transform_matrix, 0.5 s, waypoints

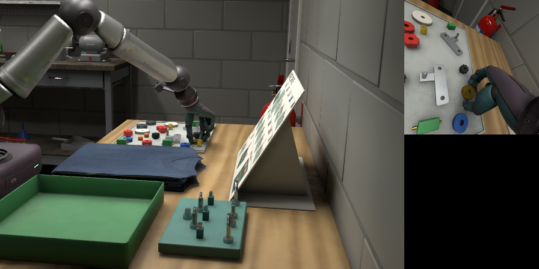R 548 427 25, 0 0 -100, 54 84 0, 42, tips 15 19 124, 23 75 125, 7 76 125, -10 40 66, -21 40 59. Base. Camera 735 -1097 412, -11 97 -24, 99 12 2
matrix: -0.842 0.540 0.001 0.548 0.540 0.842 0.000 0.427 -0.001 0.001 -1.000 0.025; gripper: 0.042; thumb: 0.015 0.019 0.124; index: 0.023 0.075 0.125; middle: 0.007 0.076 0.125; ring: -0.010 0.040 0.066; little: -0.021 0.040 0.059
base: 0.000 0.000 0.000

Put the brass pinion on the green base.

matrix: -0.834 0.552 0.001 0.548 0.552 0.834 0.002 0.427 0.000 0.002 -1.000 0.023; gripper: 0.034; thumb: 0.015 0.023 0.125; index: 0.024 0.072 0.125; middle: 0.007 0.072 0.125
